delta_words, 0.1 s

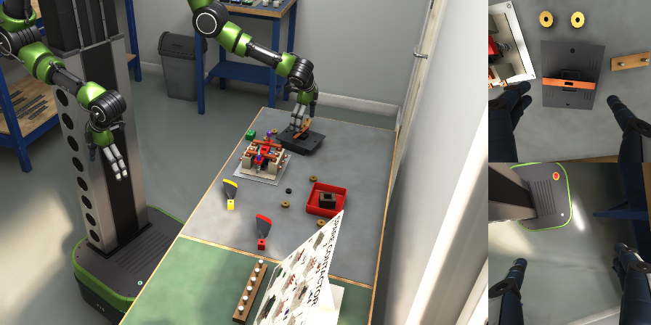R -407 844 1146, 2 100 -4, 77 -4 -64, 126, tips 0 -75 146, 12 74 147, -12 74 147. L 241 875 1491, 0 100 0, 57 1 82, 115, tips 0 67 146, 12 -65 146, -12 -65 146. Base. Camera 1732, 1 58 81, 100 -2 0

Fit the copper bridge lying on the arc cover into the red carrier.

R right 0 tipaway 0i500500500m500500500 L down 4 tipaway 0 open 1t500500500i500500500m500500500 B500500500
